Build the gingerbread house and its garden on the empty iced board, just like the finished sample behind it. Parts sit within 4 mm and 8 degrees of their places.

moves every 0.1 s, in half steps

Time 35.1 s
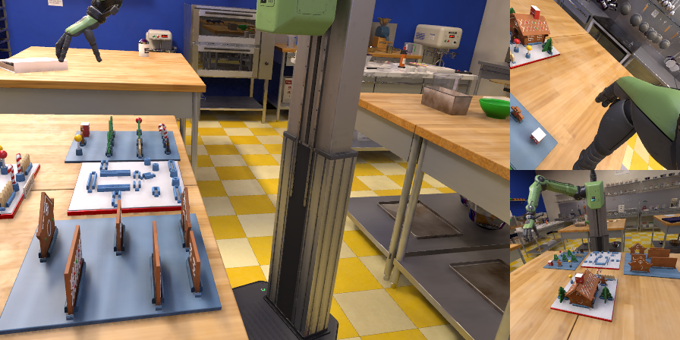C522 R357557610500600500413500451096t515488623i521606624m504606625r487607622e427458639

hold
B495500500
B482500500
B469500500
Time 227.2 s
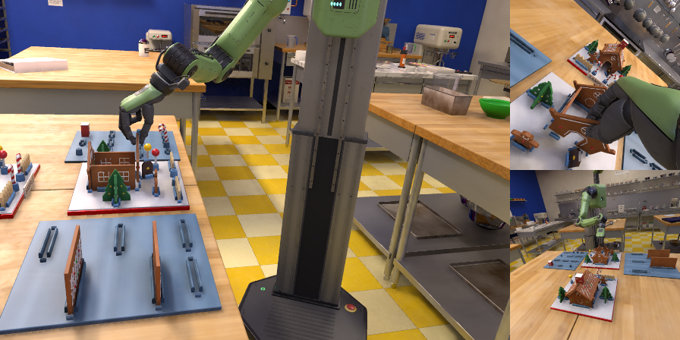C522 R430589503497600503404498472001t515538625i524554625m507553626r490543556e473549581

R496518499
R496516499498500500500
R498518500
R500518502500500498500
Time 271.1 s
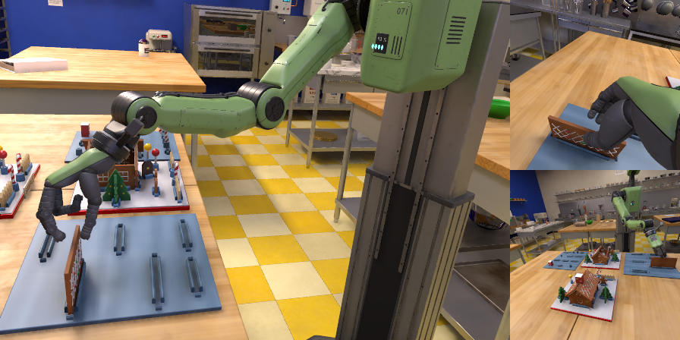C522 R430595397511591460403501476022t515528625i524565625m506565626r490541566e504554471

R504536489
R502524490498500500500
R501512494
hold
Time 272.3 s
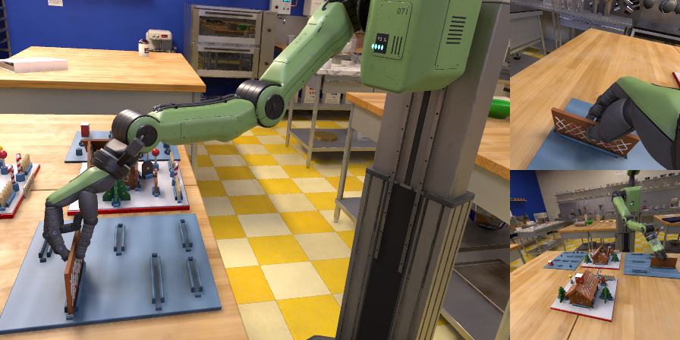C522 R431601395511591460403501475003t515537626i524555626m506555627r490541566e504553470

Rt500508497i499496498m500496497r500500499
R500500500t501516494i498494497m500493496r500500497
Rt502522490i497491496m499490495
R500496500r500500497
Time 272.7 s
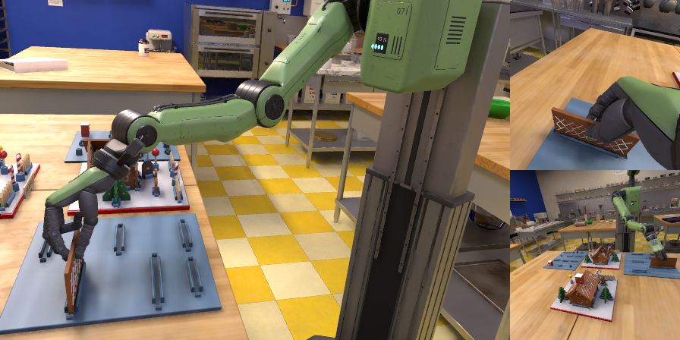C522 R431601395511591460403501475001t515539624i524555625m506555625r490541563e504553470

R500486500t502520492i498490496m499490495r500500497
R500476500
R497466506498504498500r500500497
R495462517499508496500
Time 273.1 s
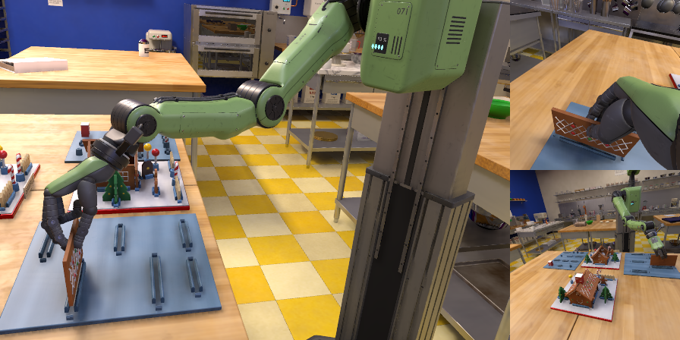C522 R430596396511590459403502477001t515539624i524554625m506554625r490541560e504553471

R488468538500516490500r500501497
R485474556499524485500
R483480568499530484500
R481482574499532484500r500501498
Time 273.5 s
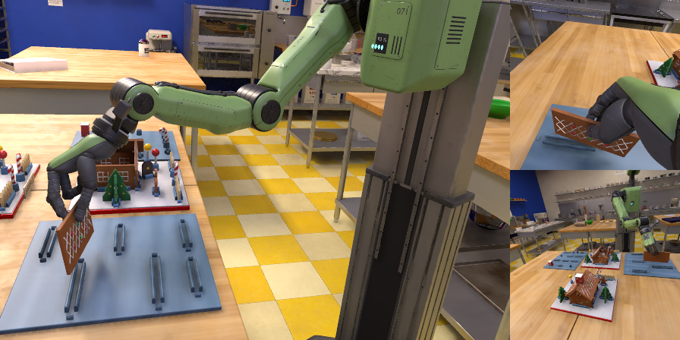C522 R427590408513589456401512495001t515539624i524554625m506555625r490542557e503556476

R483480576499534484500
R485482579499536484500
R485482579499536485500
R485482579500536488500
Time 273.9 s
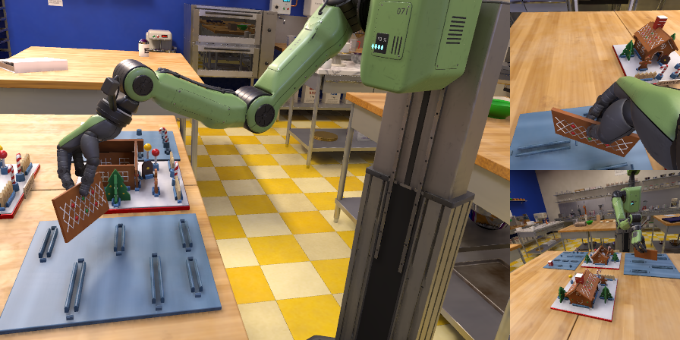C522 R424587425510587451405523521001t515539624i524554625m506555625r490542556e501560484

R487480579500536488500
R489480579500536490500
R491482580500536492500
R491480580500536492500
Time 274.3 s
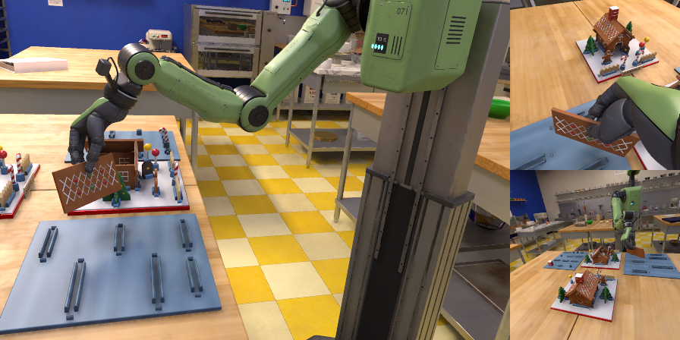C522 R421582442503586449416530546001t515539624i524554625m506555625r490542556e499561493

R492480580502538492500
R492480580501538494500
R495480578501538496500
R497480577501538496500
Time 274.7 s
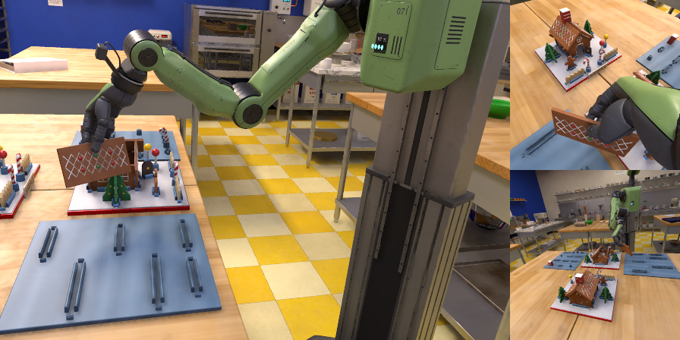C522 R419578459491586450434533568001t515539624i524554625m506555625r490542556e496562502

R499480577503538496500
R499480577502536498500
R499488577502538500500
R501496576502538500500
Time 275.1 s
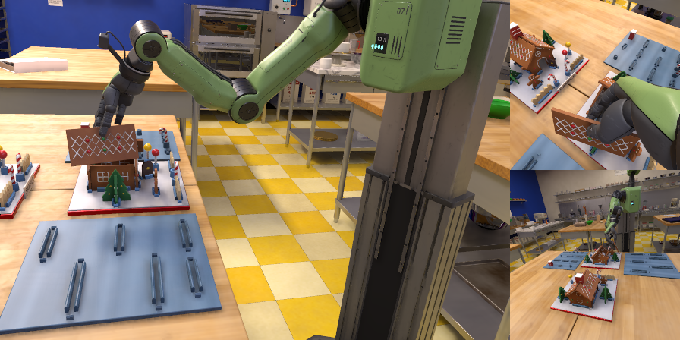C522 R419575475478587455456533584001t515539624i524554625m506555625r490542556e494561511

R502506574502536502500
R501516567502534502500
R502516553502526502500
R503512537502518502500
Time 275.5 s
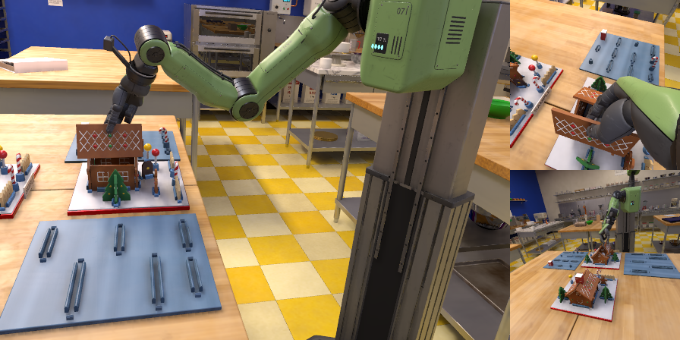C522 R419578489467587462475531592001t515539624i524554625m506555625r490542556e495562520

R502506519500510500500t503520492i497489496m500490496r500501500
R501502506500504500500
R500498500
hold
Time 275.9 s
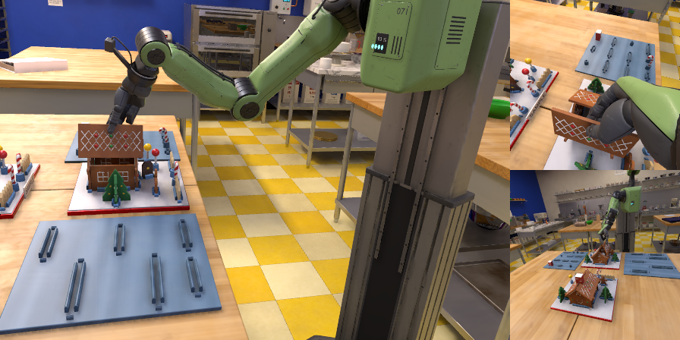C522 R419578490466586463478531593001t515539624i523554626m506554626r490543556e495562522

R500500500
R500510500500500498500
R500520502501500496500
R502522502
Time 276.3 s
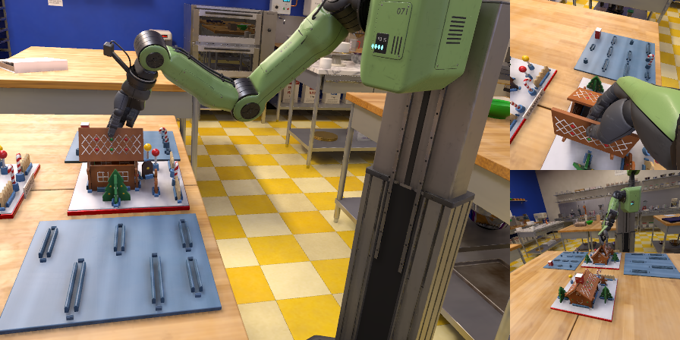C522 R419581490467587464479531593001t515539624i523554626m507554626r490543556e496563522

R500518502
R500518502
R502516500
R502510500
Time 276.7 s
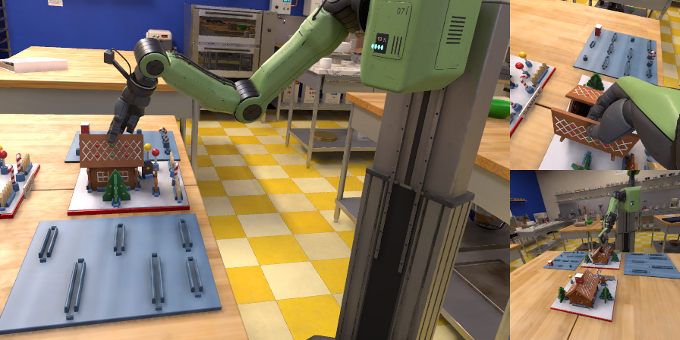C522 R419585491467587464479531593001t515539624i523554626m507554626r490543556e497564522

hold
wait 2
Rt502511497i499495498m499495498
Rt499500500i500499500m500499500
Rt500499500i500502500m500502500
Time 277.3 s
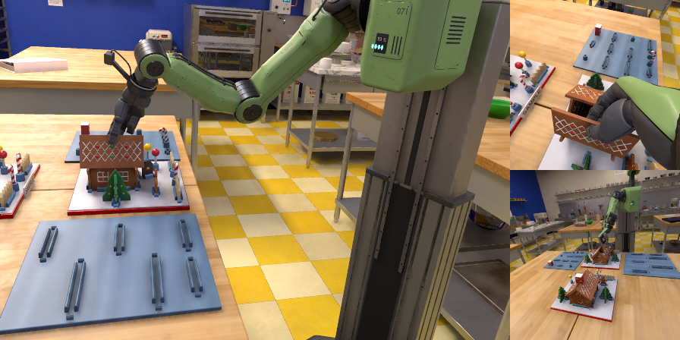C522 R419585491467587464479531593002t515537625i523555626m506554626r490543556e497564523

Rt500498500i500503500m500503500
Rt500497499i500504499m500504499
Rt500495500i500506500m500506500r500499502
Rt500496500m500505500r500498506
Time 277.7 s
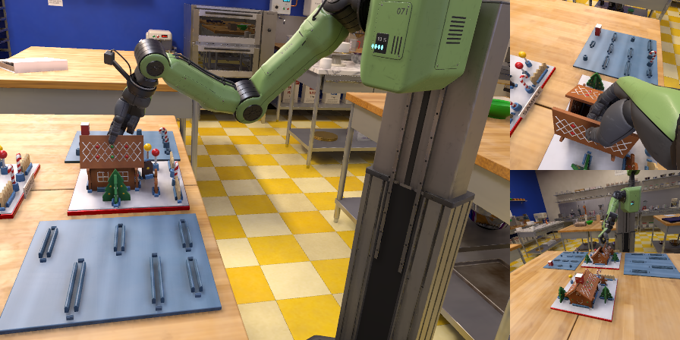C522 R419585491467587464479531593010t515534624i524559625m506559625r490543556e497564523

Rm500503500r500497507
Rr500498506
Rr500499504
R500498502r500500503
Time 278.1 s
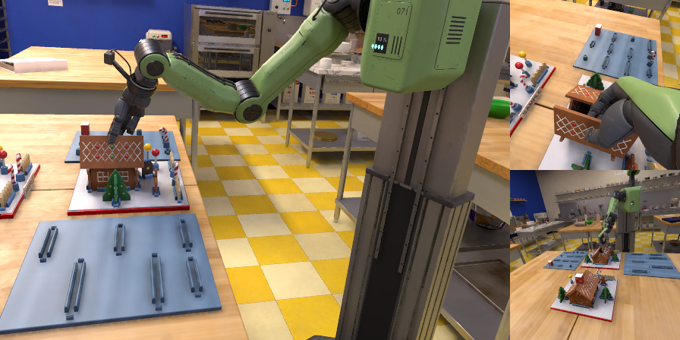C522 R419585491467587464479531593015t515532625i524562626m506562625r490540564e497564523

R498496508502500500500
R496494511
R497494514504502501500
R497494514
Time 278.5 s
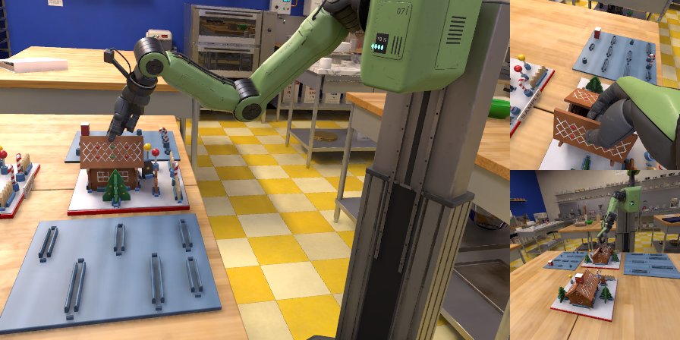C522 R418584493467588465479529593015t515532625i524562626m506562625r490540566e497563524

R497494514504500501500
R497492514504500501500
R498490512
R496486509502502500500
